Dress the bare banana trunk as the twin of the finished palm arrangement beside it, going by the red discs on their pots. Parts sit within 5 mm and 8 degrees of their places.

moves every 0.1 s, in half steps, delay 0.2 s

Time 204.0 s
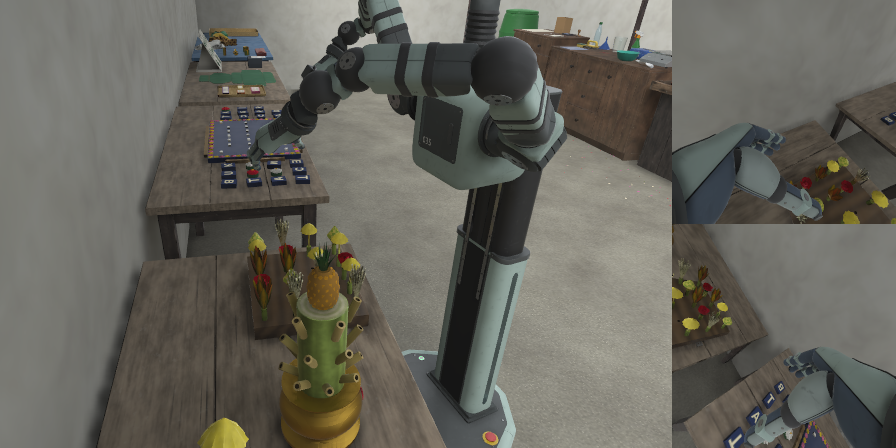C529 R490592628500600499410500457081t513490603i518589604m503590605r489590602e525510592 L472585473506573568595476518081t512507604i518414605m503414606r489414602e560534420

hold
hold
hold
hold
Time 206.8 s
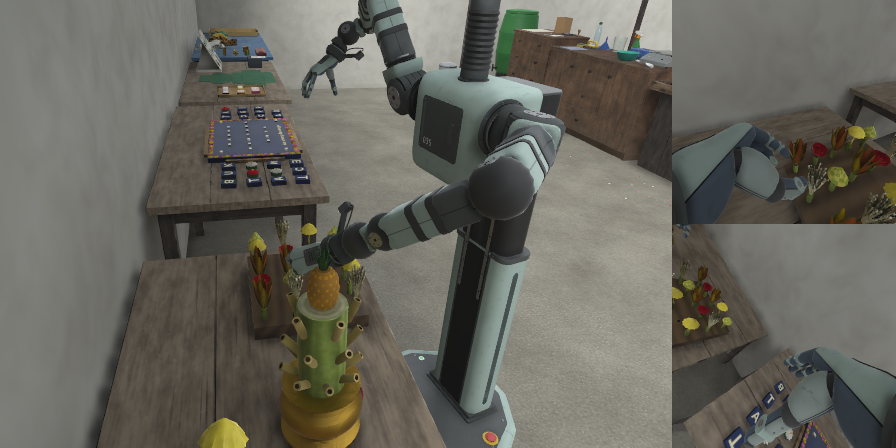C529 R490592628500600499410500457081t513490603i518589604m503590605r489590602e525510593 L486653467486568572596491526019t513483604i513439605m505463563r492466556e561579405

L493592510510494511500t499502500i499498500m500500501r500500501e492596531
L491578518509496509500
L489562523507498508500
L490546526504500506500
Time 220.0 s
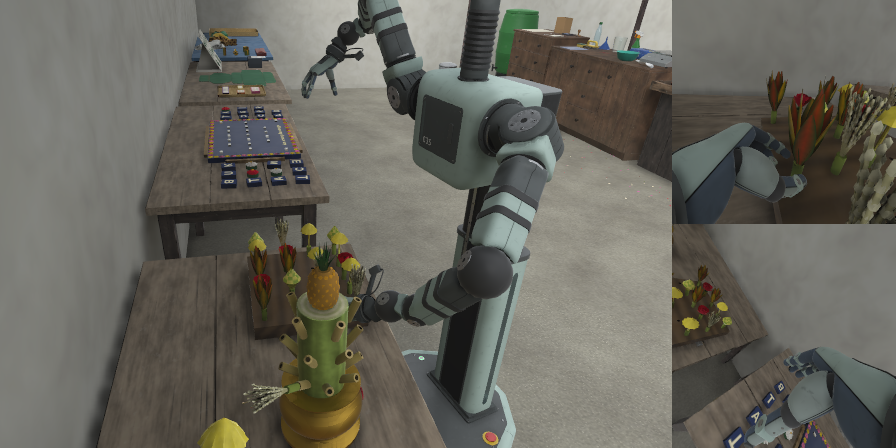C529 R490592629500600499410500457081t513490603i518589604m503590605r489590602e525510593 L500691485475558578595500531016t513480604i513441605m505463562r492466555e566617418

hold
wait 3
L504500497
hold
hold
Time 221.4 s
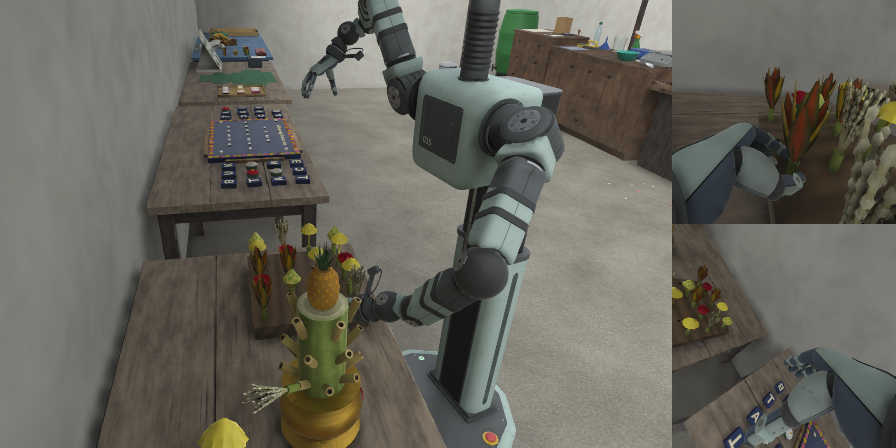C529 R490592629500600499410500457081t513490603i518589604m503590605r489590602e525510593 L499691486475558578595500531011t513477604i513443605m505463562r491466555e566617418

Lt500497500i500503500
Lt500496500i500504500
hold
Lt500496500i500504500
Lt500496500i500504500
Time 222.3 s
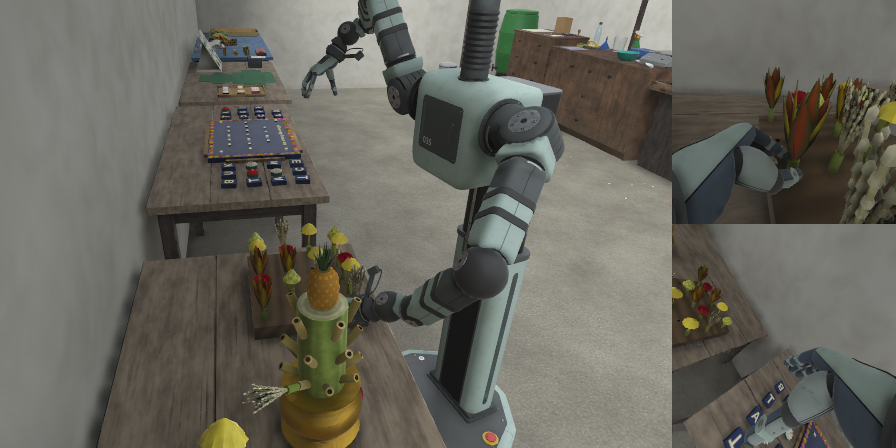C529 R490592629500600499410500457081t513490603i518589604m503590605r489590602e525510593 L499691486475558578595500531004t512472605i513448605m505463563r492466556e566617418

L503496499t501490497i501508498m500500497
L503480499i501508498m500500497r500500498
L503460499r500500498
L503442495502498501500m500500497r500500498e512472470
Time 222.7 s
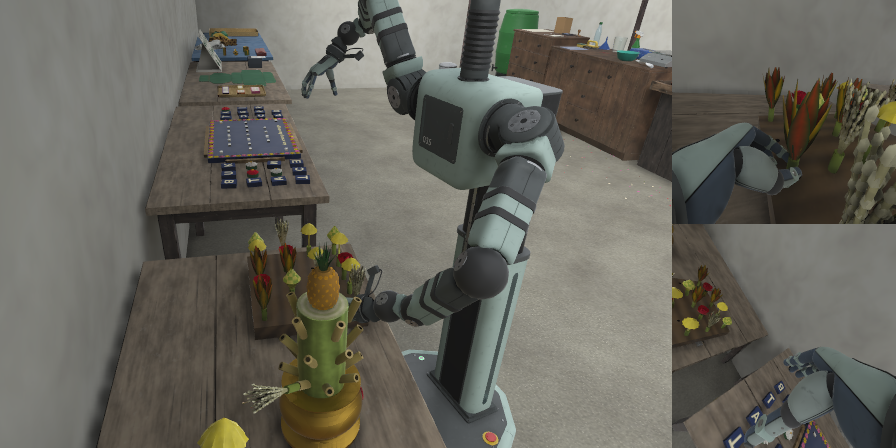C529 R490592629500600499410500457081t513490603i518589604m503590605r489590602e525510593 L499691486475558578595500531002t513470604i513449605m505463559r492466553e566616417

L508436484505494503500r500500498
L524448449510484507500
L545470420513476510500m500500498r500500498
L561486400515472511500
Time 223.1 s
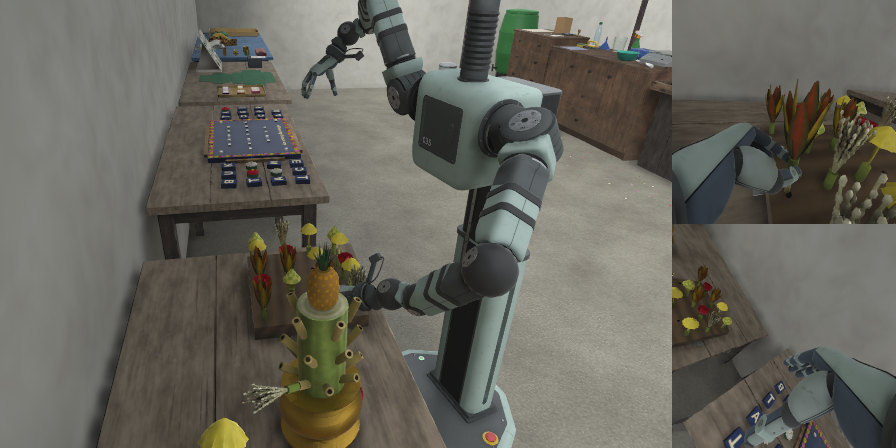C529 R490592629501600499410500457081t513490603i518589604m503590605r489590602e525510593 L500679483471555578594500535001t513470604i513449605m506463556r492466551e571611410

L567492392513472510500
L568494390512474508500i502509497m500500498r500499498
L568494390513476504500e581480483
L563494391514478502500e575476487
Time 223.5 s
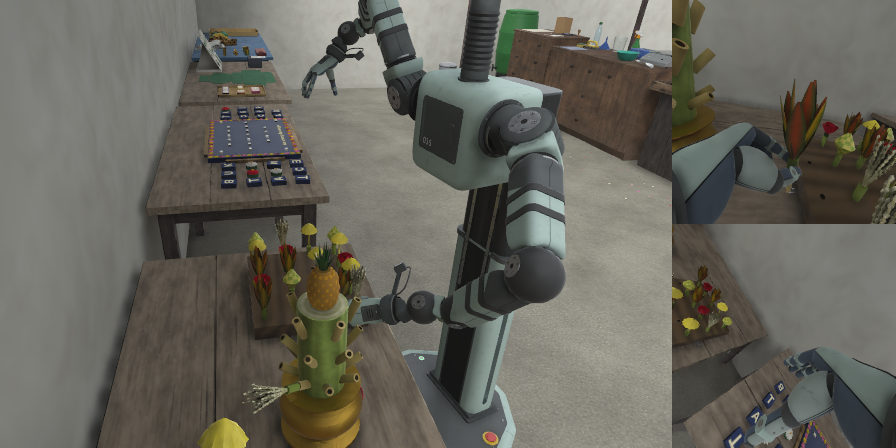C529 R490592628500600499410500457081t513490603i518589604m503590605r489590602e525510593 L514675458449544574583502555001t513469604i513449605m506463555r492466549e589608404

L560494389514478502500
L552490387517480501500m500499499r500499499
L547488383521480499500
L536482382523482498500
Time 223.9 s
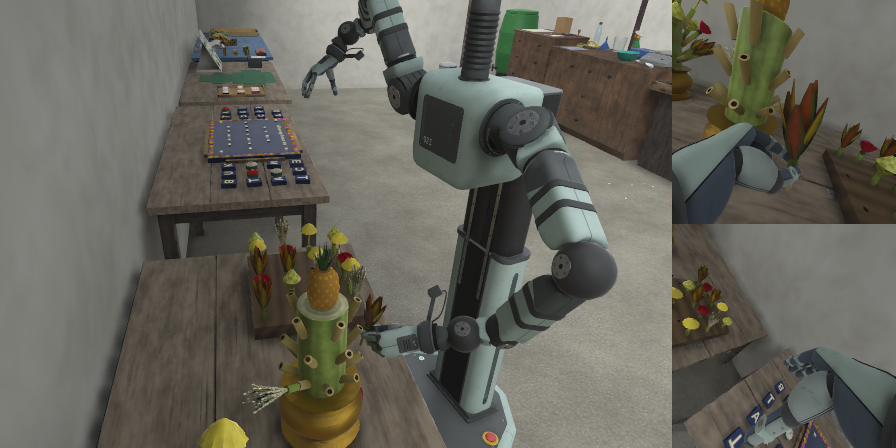C529 R490592628500600499410500457081t513490603i518589604m503590605r489590602e525510593 L525674437438537570574497567000t513469604i514450605m506463553r492465547e603602401

L526478380526482497500
L510474381529484496500
L494470382532488493500
L474464388536490495500
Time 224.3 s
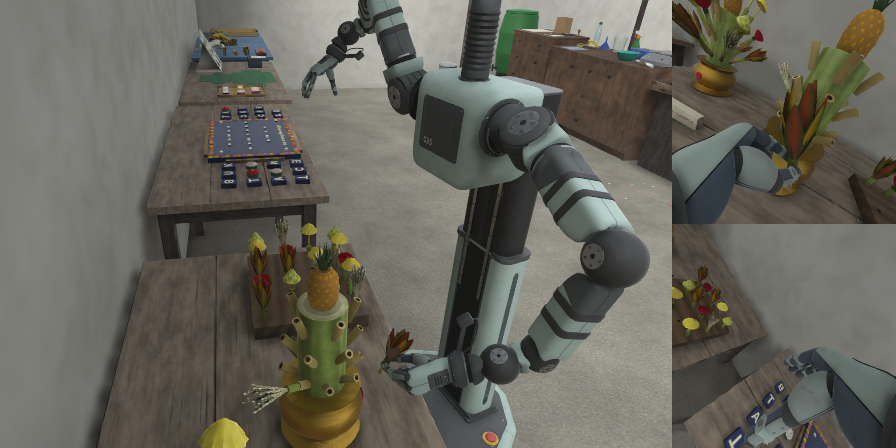C529 R490592628500600499410500457081t513490603i518589604m503590605r489590602e525510593 L532669410430526566564483575001t513469604i514450605m506462552r492464547e610595400

L456462397537492496500
L443462415536494495500e475508497
L436466434534496494500
L438470453530498497500
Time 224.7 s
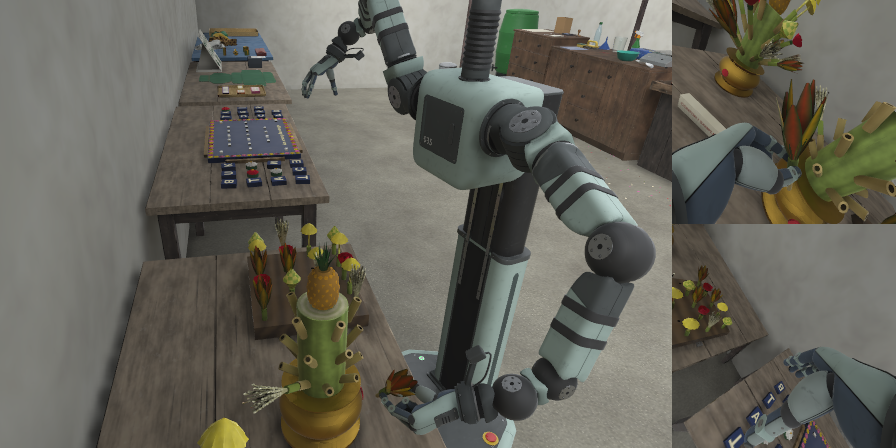C529 R490592628500600499410500457081t513490603i518589604m503590605r489590602e525510593 L524661386426511566558461571001t513469604i514450605m506462552r492464547e606595399

L442476468525498499500
L452486484521498499500
L461492497516498499500
L479496501
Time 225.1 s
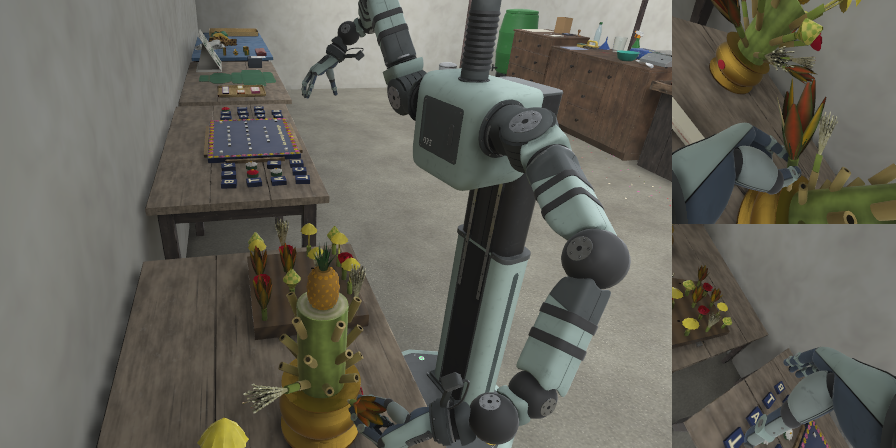C529 R490592628500600499410500457081t513490603i518589604m503590605r489590602e525510593 L511655377425498566556445562001t513469604i514450605m506462552r492464547e597598399

hold
L502498501
hold
L501500503500500500500
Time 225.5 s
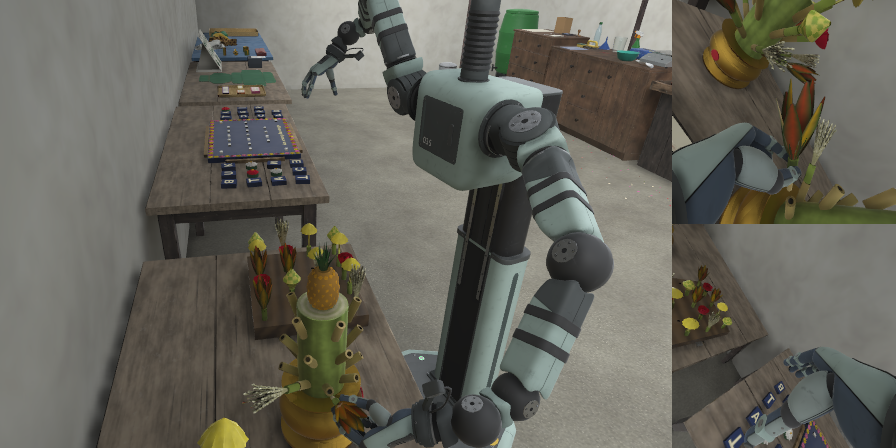C529 R490592628500600499410500457081t513490603i518589604m503590605r489590602e525510593 L507655376424495565555441559001t513469604i514450605m506462552r492464547e595599400

L497504512503504499500t502492498i500508498r500499500
L495508520506506496500
L498508519505504498500
L499508515
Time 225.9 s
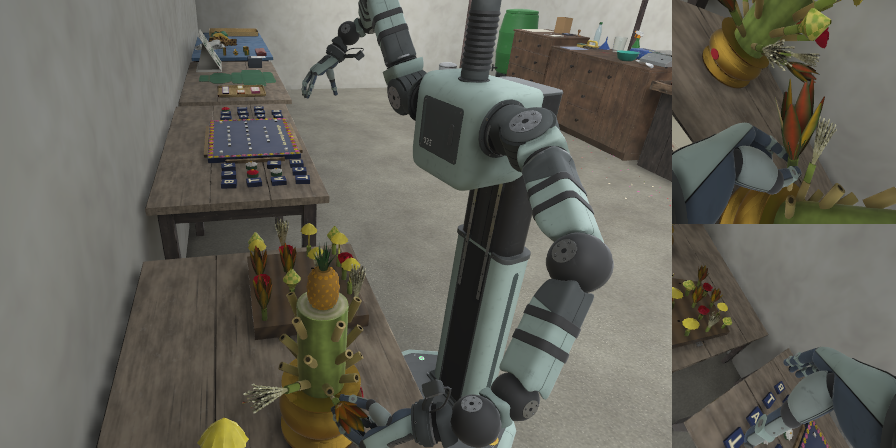C529 R490592628500600499410500457081t513490603i518589604m503590605r489590602e525510593 L506656378426495567556440557001t513469604i513450605m506462552r492464547e594600400

L498506513
L499506511
L499506511
L499506511
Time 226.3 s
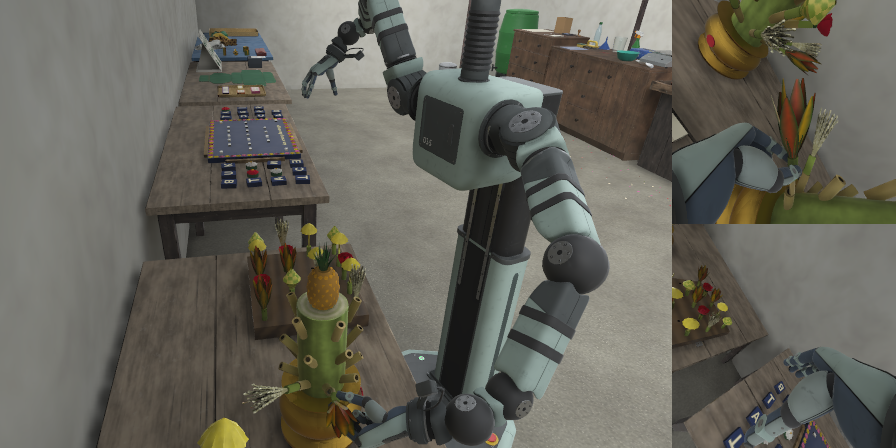C529 R490592628500600499410500457081t513490603i518589604m503590605r489590602e525510593 L506657381426494567556439556000t514469604i513449605m506462552r492463547e594600400

hold
Lt498493498i501509497
hold
hold
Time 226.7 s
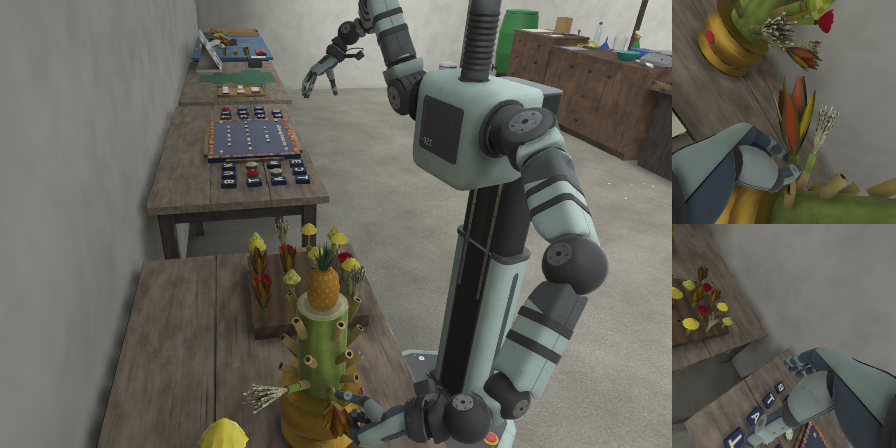C529 R490592628500600499410500457081t513490603i518589604m503590605r489590602e525510593 L505658382426494567556439556000t516468604i513449605m506462552r492463547e594601400

L504492495
L507486486
L506480478
L505482480
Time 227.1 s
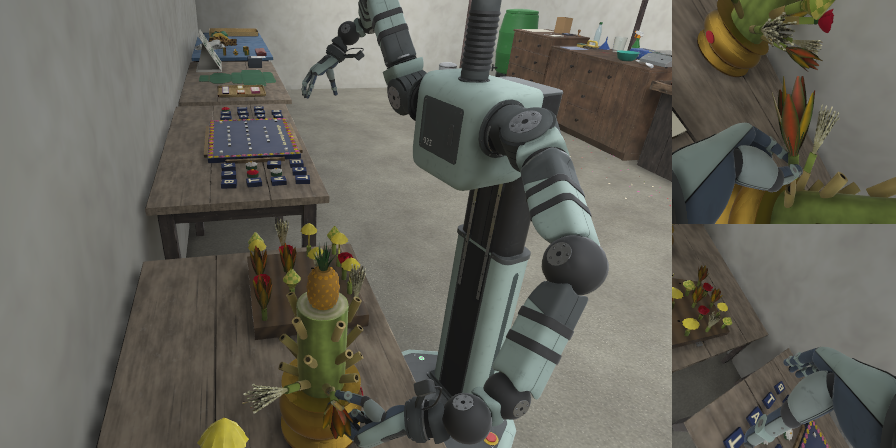C529 R490592628500600499410500457081t513490603i518589604m503590605r489590602e525510593 L506658381426494567556439556000t514469604i513450605m506462552r492463547e594600400

L504488487
hold
hold
hold
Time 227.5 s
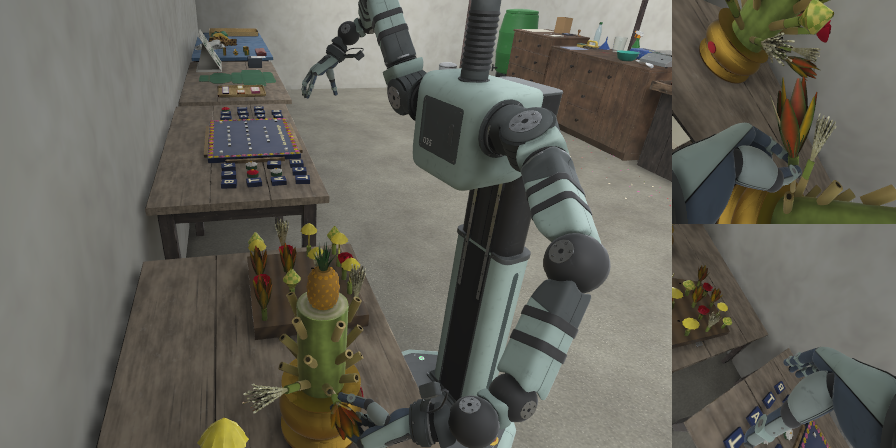C529 R490592628500600499410500457081t513490603i518589604m503590605r489590602e525510593 L507655377426494567556439556000t514469604i513450605m506462552r492463547e594600400

hold
hold
L500498504
hold
hold
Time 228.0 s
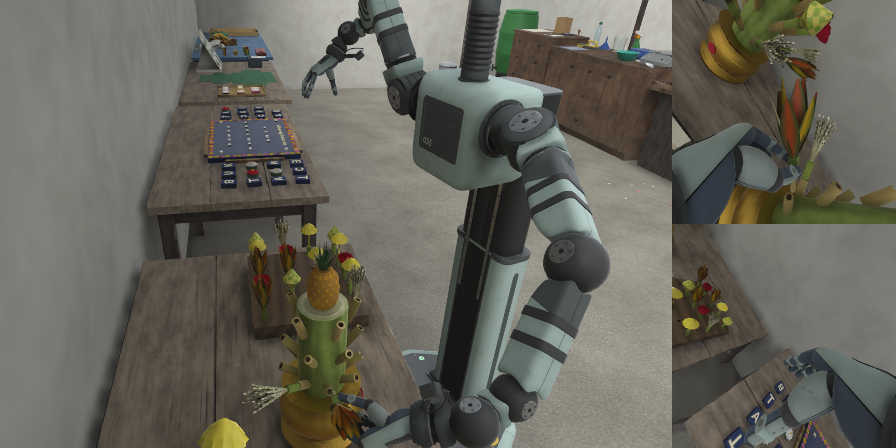C529 R490592628500600499410500457081t513490603i518589604m503590605r489590602e525510593 L506655377426494567556439556000t514469604i513450605m506462552r492463547e594600400

Lt499493497
hold
L501500503498500499500
L501504507491498500500
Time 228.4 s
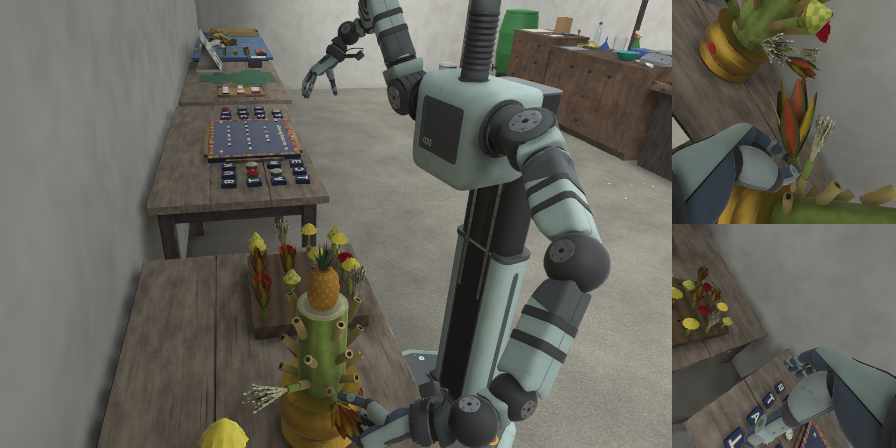C529 R490592628500600499410500457081t513490603i518589604m503590605r489590602e525510593 L506655378426494567556439556000t513469604i513450605m506462552r492463547e594599400

L502508514485496499500
L501508516487498498500
L499508515
L498508513
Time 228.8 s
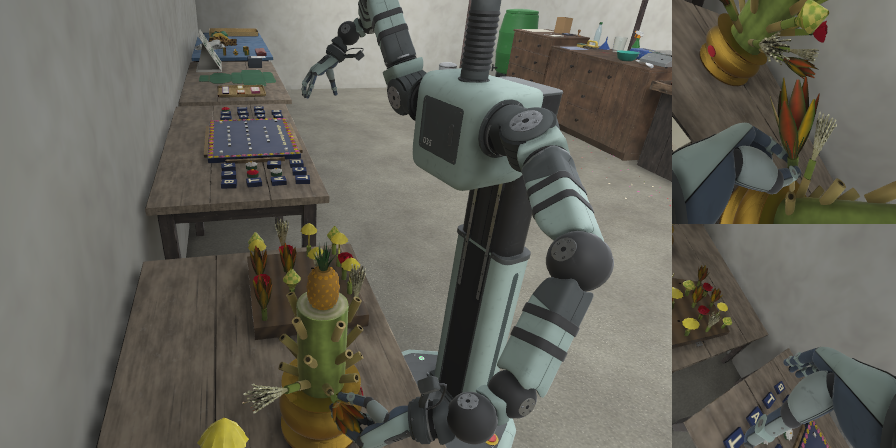C529 R490592628500600499410500457081t513490603i518589604m503590605r489590602e525510593 L506656379425499566555442561000t513469604i513450605m506462552r492463547e595597399

L499506511
L499506511
L499504511
L501502507
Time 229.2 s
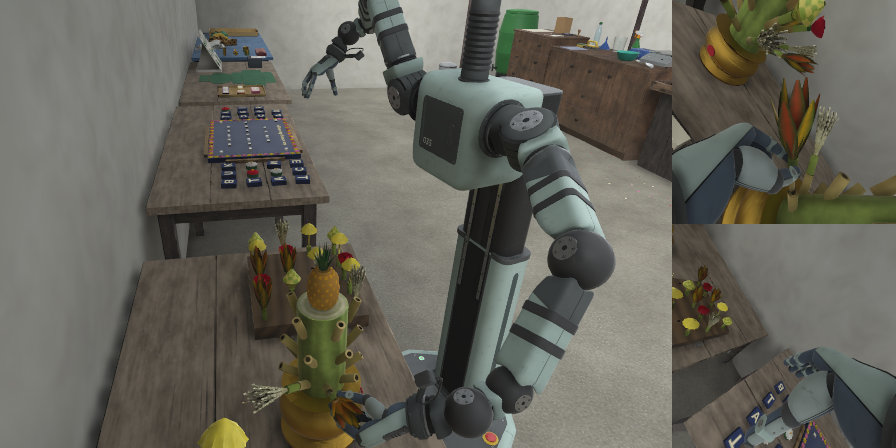C529 R490592628500600499410500457081t513490603i518589604m503590605r489590602e525510593 L506658382425500566555443561000t512469604i513450605m506462552r492463547e595598399

hold
hold
hold
L499504511
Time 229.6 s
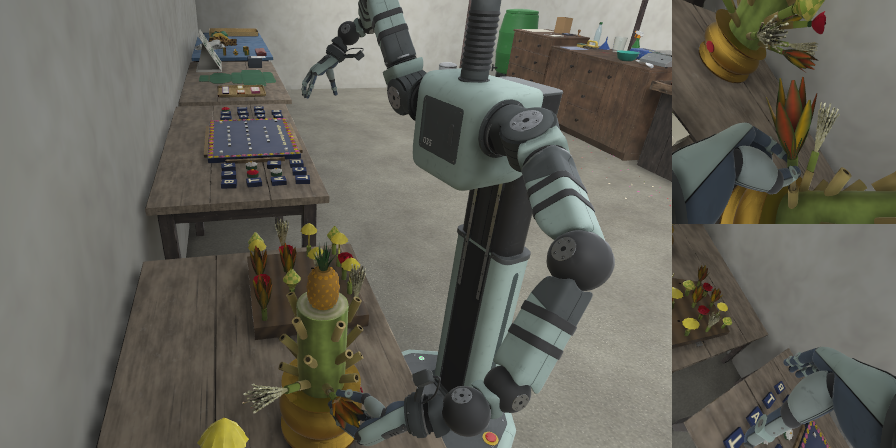C529 R490592628500600499410500457081t513490603i518589604m503590605r489590602e525510593 L506659383425500567555443561000t512469604i513450605m506462552r492463547e595598399

L497512521i502509497
L495516524
L495514524t500495499i501507498
L499510517t500498499i500502499
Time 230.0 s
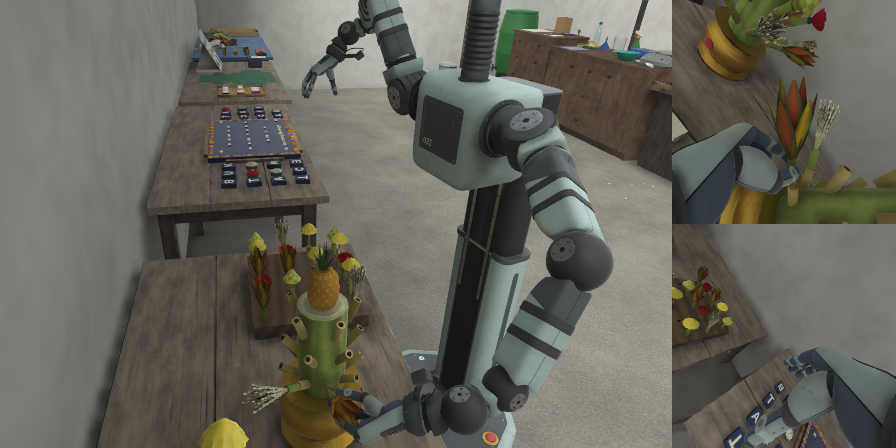C529 R490592628500600499410500457081t513490603i518589604m503590605r489590602e525510593 L505661385425500567555443561000t512469604i513450605m506462552r492463547e594599400

L500504509t500501500i499500500
Li500499500
L501500503t500501500i500499500
Lt500501500i500499500
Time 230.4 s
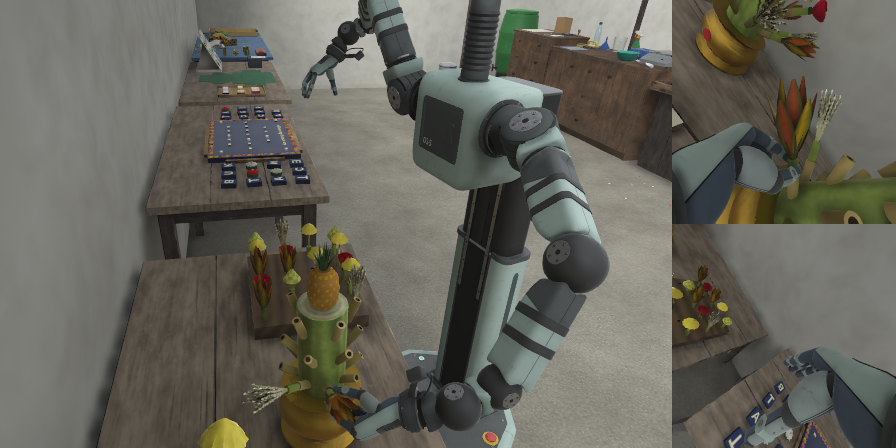C529 R490592628500600499410500457081t513490603i518589604m503590605r489590602e525510593 L504663388425500567555443561002t513470604i513449605m506462552r492463547e594600400

Lt500503500i500497500
Lt500508500i499493500m500501502r500501502
Lt500509501i499492500m500501504r500502505
Li500495500m500500505r500502506
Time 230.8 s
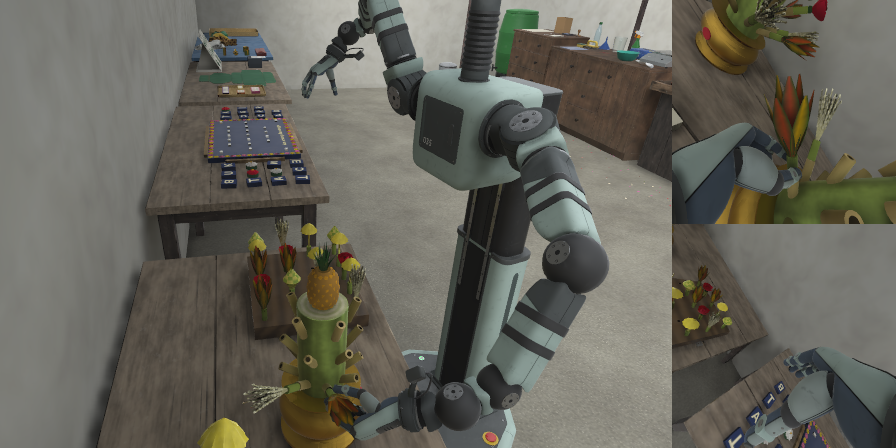C529 R490592628500600499410500457081t513490603i518589604m503590605r489590602e525510593 L504663388425500567555443561005t512472604i513446605m506462552r492463547e594600400

Lt500504500m500500505r500502506
L503498499m500500505r500501504
L516498490m500500504
L533500478m500500504r500500502
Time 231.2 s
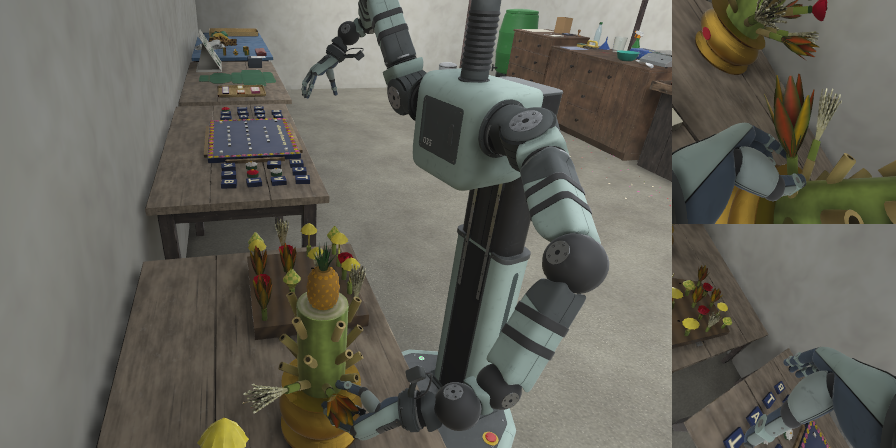C529 R490592628500600499410500457081t513490603i518589604m503590605r489590602e525510593 L504663388425500567555443561016t512480605i513440605m506463558r492466553e594600400

L548500474497500501500r500500501
L560500480495502502500
L569504513489506499500
L571508556485510499500
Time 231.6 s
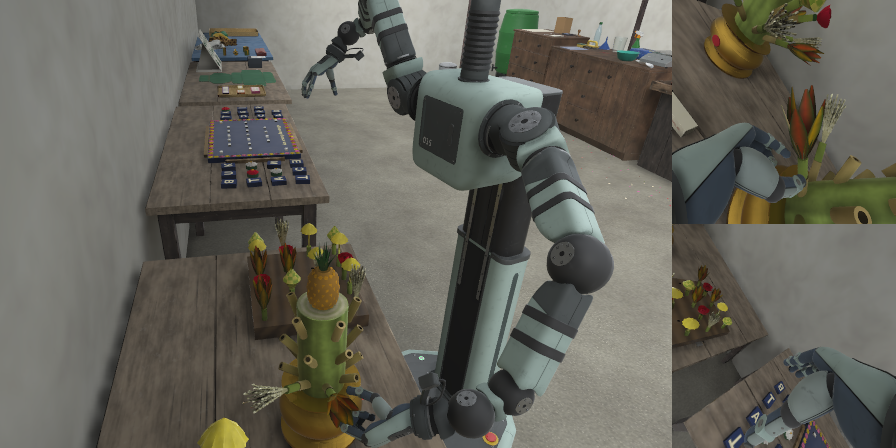C529 R490592628500600499410500457081t513490603i518589604m503590605r489590602e525510593 L512663384425501567555444562016t512480604i513440605m506463562r492466555e598600400

L567512587484512501500
L556516602486512502500
L541520610486514502500
L525522614485518504500
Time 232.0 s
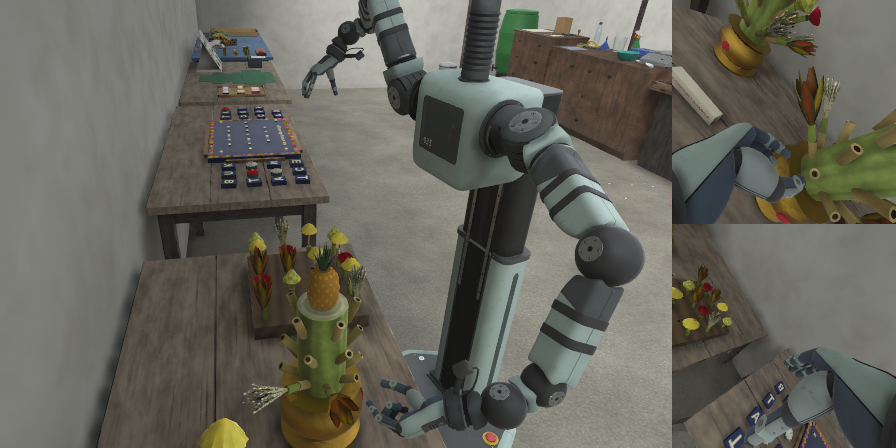C529 R490592628500600499410500457081t513490603i518589604m503590605r489590602e525510593 L526666397431508571560451563016t512480604i513440605m506463563r492466555e608594399

L509524617485520504500e496516505
L492524618487520505500
L478522616484520506500
L466520612481522507500
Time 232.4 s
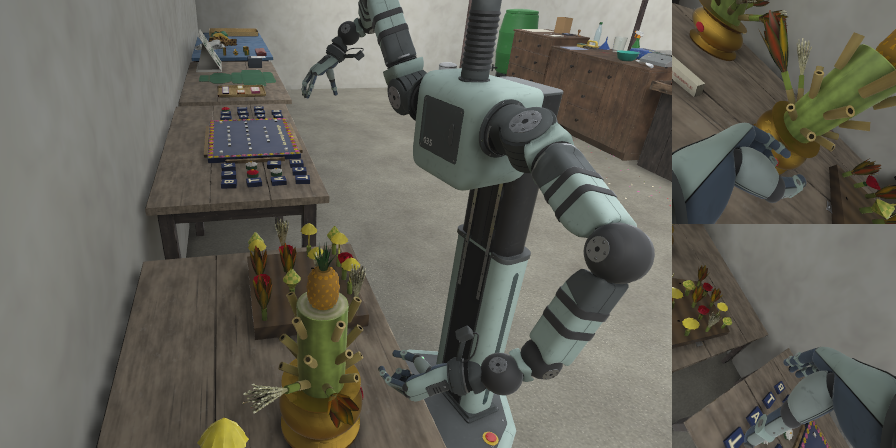C529 R490592628500600499410500457081t513490603i518589604m503590605r489590602e525510593 L531671422440515579569459560016t512480604i513440605m506463563r492466555e607597400

L453518608481522507500
L443518606480522506500
L434516597480520506500e431534518
L426514595477520507500e427534523
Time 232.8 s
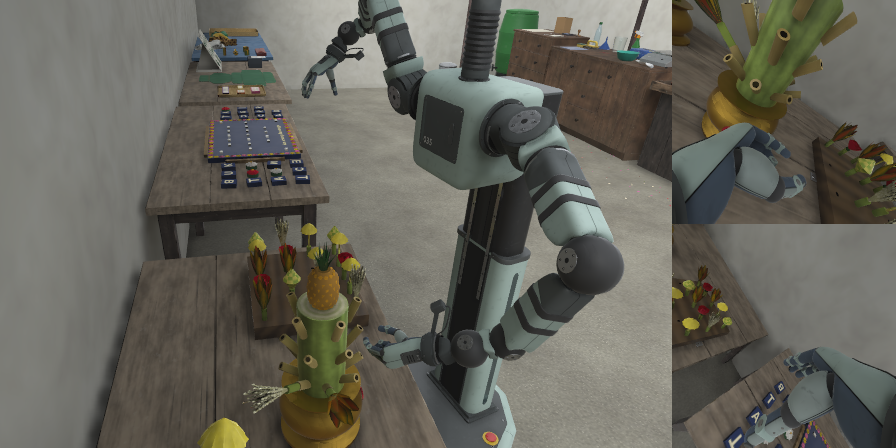C529 R490592628500600499410500457081t513490603i518589604m503590605r489590602e525510593 L523676446452523585579470553016t512480604i513440605m506463563r492466555e594604402

L421514591475518506500
L415510586474518508500
L413510580474518508500
L411510575473516505500
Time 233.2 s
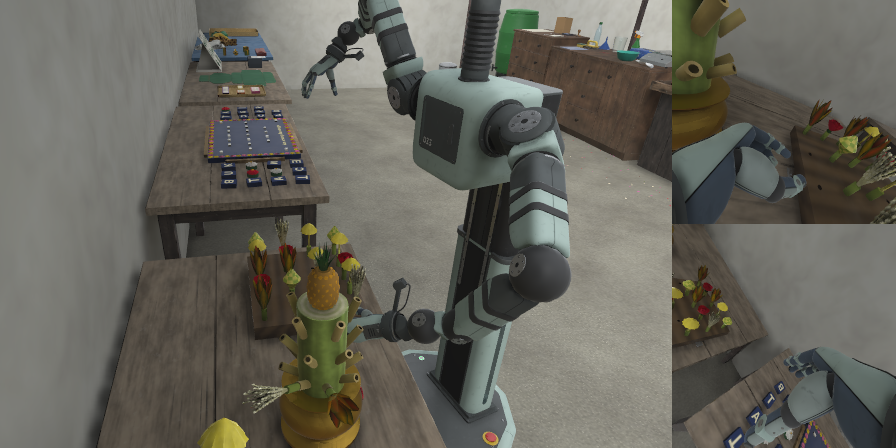C529 R490592628500600499410500457081t513490603i518589604m503590605r489590602e525510593 L506680467464536586588483544016t512480604i513440605m506463563r492466555e577610408

L415508571473514505500
L421510564475512506500
L437516558480510506500
L455520554485506504500e457518553
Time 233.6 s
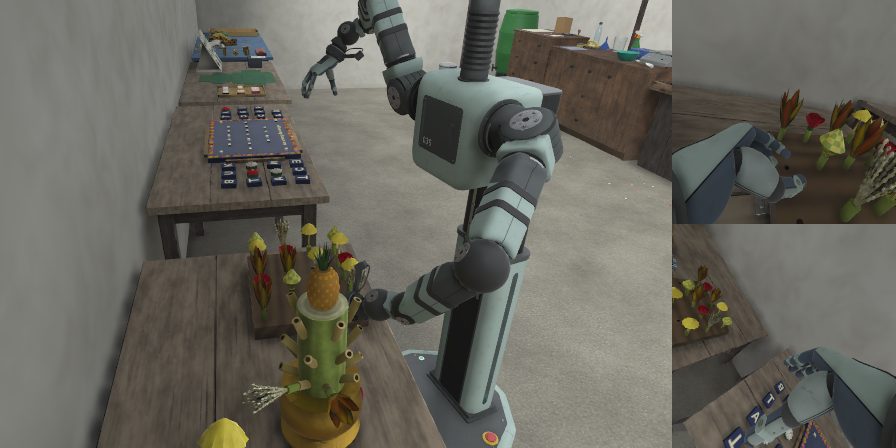C529 R490592628501600499410500457081t513490603i518589604m503590605r489590602e525510593 L487683483472551581593495535016t512480604i513440605m506463563r492466555e558612419

L472524549491504500500e472524549
L486526540
L492522531
L493516523
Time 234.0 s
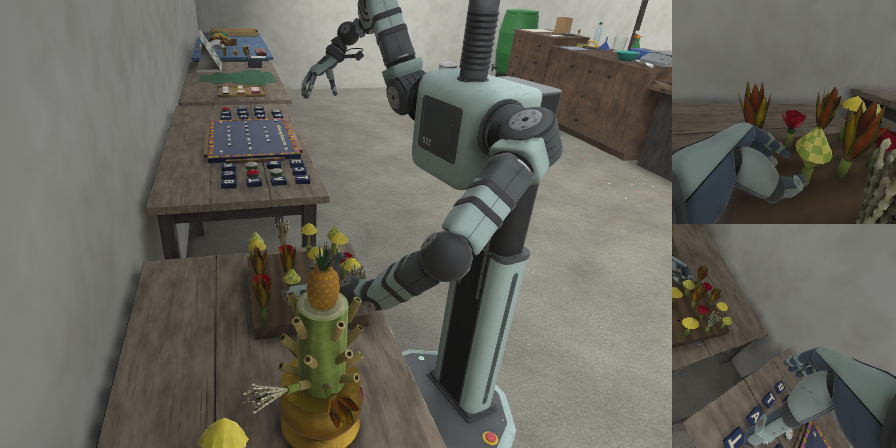C529 R490592629500600499410500457081t513490603i518589604m503590605r489590602e525510593 L477688494475558577595500531016t512480604i513440605m506463563r492466555e551617430

L497508512
hold
hold
hold
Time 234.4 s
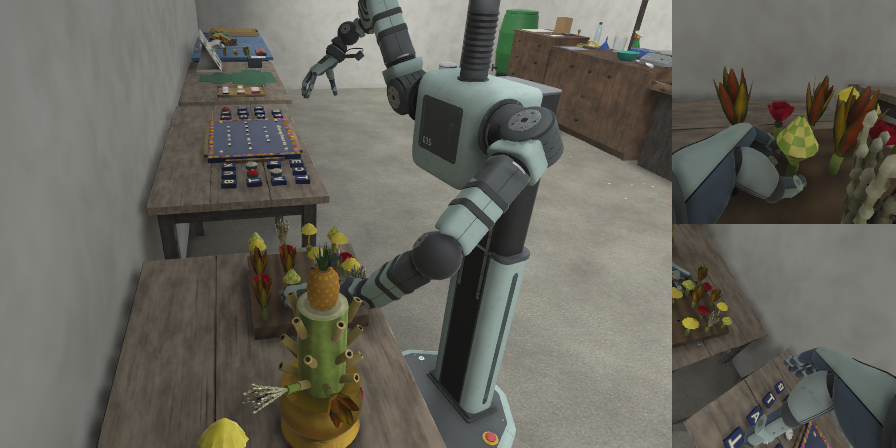C529 R490592629500600499410500457081t513490603i518589604m503590605r489590602e525510593 L476691499475558577595500531016t512480604i513440605m506463563r492466555e550619434

L503498499
L503498499
L504498497
hold
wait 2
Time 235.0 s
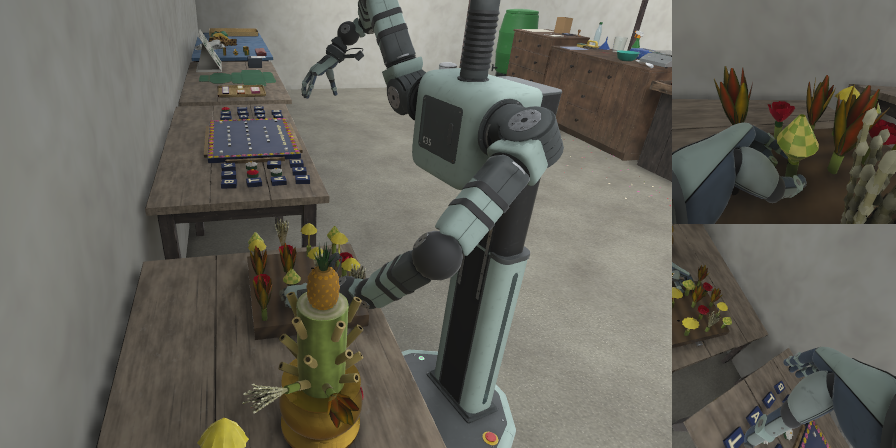C529 R490592629500600499410500457081t513490603i518589604m503590605r489590602e525510593 L476691498475558577595500531016t512480604i513440605m506463563r492466555e550619433

Lt500498500i499503500
Lt500497500i500504499m500500499
Lt500499500i500501500m499500500
Lt500497500i500503500
Lt500497500i500503500
Li500505500
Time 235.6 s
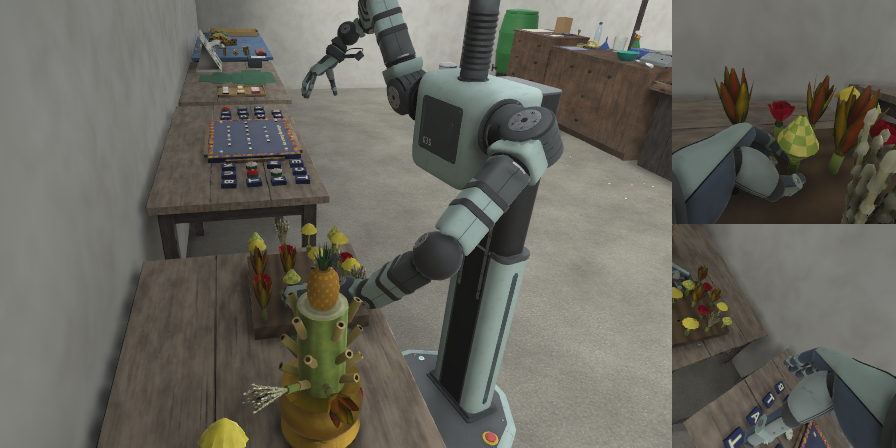C529 R490592629500600499410500457081t513490603i518589604m503590605r489590602e525510593 L476691498475558577595500531013t512478604i513443605m505463562r492466555e550619433

Lt500497500i500505500
Lt500497500i500504500
Lt500497500i500505500
Lt500497500i501505500
